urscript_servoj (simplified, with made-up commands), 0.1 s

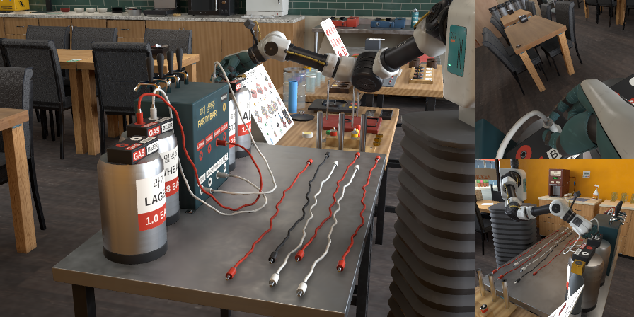R joints 30 52 73 44 -48 71, 596 -622 293, 70 37 -61, 43 -90 -5, 7, tips 15 32 125, 16 62 125, 7 45 62, -10 43 56, -22 42 50. Torso joints 360. Base. Camera 686 1329 630, -8 -95 -30, -100 8 0
servoj([0.5240, 0.9129, 1.2657, 0.7594, -0.8407, 1.2398])
rq_move(237)
set_thumb([0.015, 0.032, 0.125])
set_index([0.016, 0.062, 0.125])
set_middle([0.007, 0.045, 0.062])
set_ring([-0.010, 0.043, 0.056])
set_little([-0.022, 0.042, 0.050])
set_torso([0.360])
set_base([0.000, 0.000, 0.0000])

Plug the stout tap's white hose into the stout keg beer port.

servoj([0.5846, 0.8876, 1.2794, 0.6534, -0.9355, 1.2020])
rq_move(233)
set_index([0.016, 0.063, 0.125])
set_base([0.000, 0.000, -0.0002])
